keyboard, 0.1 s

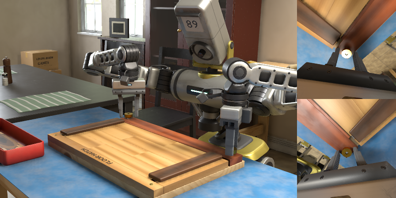R -66 372 1328, 0 100 0, -99 0 -13, 42. L 225 371 991, 0 100 -1, 40 1 92, 42. Base. Camera 1287, 0 23 97, 100 -1 0

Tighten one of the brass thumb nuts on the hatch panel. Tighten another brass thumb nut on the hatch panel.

-
